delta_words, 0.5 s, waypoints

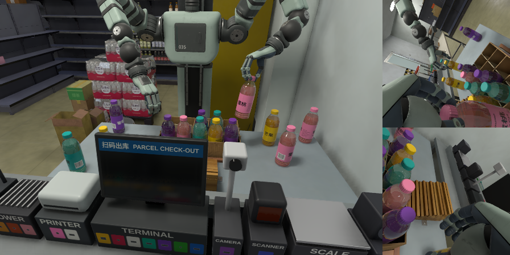R -138 320 700, 0 100 0, 62 0 -78, 37, tips 13 15 104, 17 64 105, 3 64 106, -11 64 102. L 215 227 762, -17 95 -27, 98 20 9, 18, tips 13 -23 104, 18 -53 106, 3 -56 106, -10 -48 102. Base. Camera 468, 0 49 87, 100 0 0

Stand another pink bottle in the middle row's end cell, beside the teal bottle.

R left 158 down 5 near 58 ccw 4 close 1t500500500i500500500m500500500r500500500 L left 25 down 45 away 11 tipnear 4 cw 13 close 15t501485496i500511496m500507497r500500500 B500500500
